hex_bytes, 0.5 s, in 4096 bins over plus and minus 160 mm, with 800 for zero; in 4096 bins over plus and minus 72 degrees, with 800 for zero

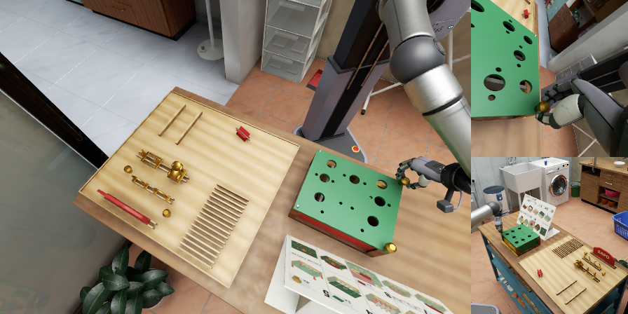R 464 629 266, 1 100 0, -40 0 92, 18, tips 12 21 104, 20 52 105, 5 53 105, -8 35 48. Base. Camera 748, -2 88 48, 100 3 0

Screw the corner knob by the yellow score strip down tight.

7DE801801801805E48F4080080080080080080080080080080080C7F7800800800
